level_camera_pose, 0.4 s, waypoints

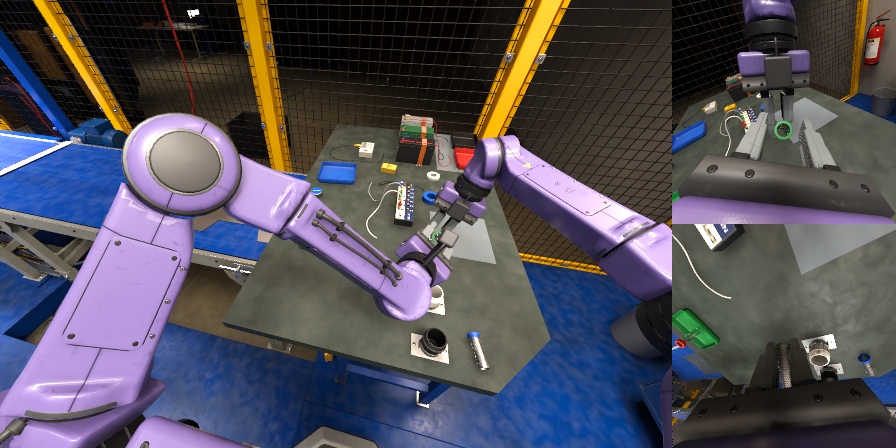R 243 438 417, -32 94 -7, 85 25 -47, 19. L 226 398 366, 59 21 78, 66 43 -61, 45. Camera 1426, 0 70 72, 100 0 0
R561610354468594493585525453019 L557600342559521578566543439045

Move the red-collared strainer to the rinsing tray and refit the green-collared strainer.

R561609354468594493585525453000 L557601343559521578566543439045
